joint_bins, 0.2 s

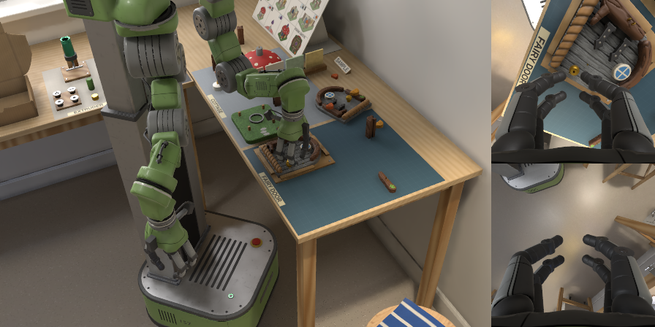R joints 66 -49 90 72 60 -148 9, 208 -478 888, 0 0 -100, 97 -24 0, 29, tips 18 -22 146, 18 23 147, -18 23 146, -18 -23 146. L joints -34 -24 42 100 106 163 37, 333 28 825, 0 1 -100, 23 97 0, 21, tips 19 18 147, 18 -19 146, -18 -18 146, -18 19 147. Torso joints 683. Base. Camera 726 -1140 1915, -32 67 -67, 93 37 -7

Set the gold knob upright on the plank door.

128 128 128 128 128 128 128 60 128 128 128 128 128 128 128 128 128 128 128 128 128 131 121 131 131 124 131 41 128 128 128 128 128 128 128 128 128 128 128 128 128 128 128 128
